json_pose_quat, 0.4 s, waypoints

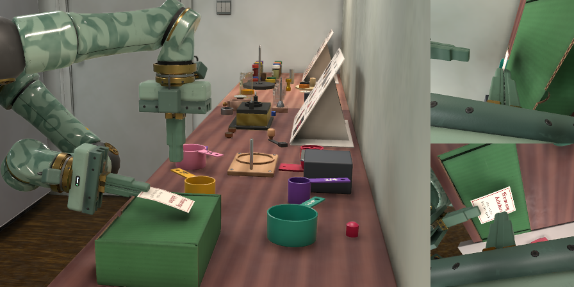R 577 -27 184, 1 -2 -100, 100 1 1, 0. L 514 -28 117, 98 6 -17, -17 -2 -99, 0. Base. Camera 841 -965 438, -20 95 -24, 98 21 0
{"right": {"position": [0.577, -0.027, 0.184], "rotation": [0.008, 0.705, 0.709, -0.003], "gripper": 0.000}, "left": {"position": [0.514, -0.028, 0.117], "rotation": [0.466, -0.560, 0.521, -0.445], "gripper": 0.000}, "base": [0.000, 0.000, 0.000]}

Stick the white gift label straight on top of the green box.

{"right": {"position": [0.588, -0.030, 0.105], "rotation": [0.007, 0.694, 0.720, -0.005]}, "left": {"position": [0.507, -0.029, 0.090], "rotation": [0.463, -0.558, 0.524, -0.447]}}
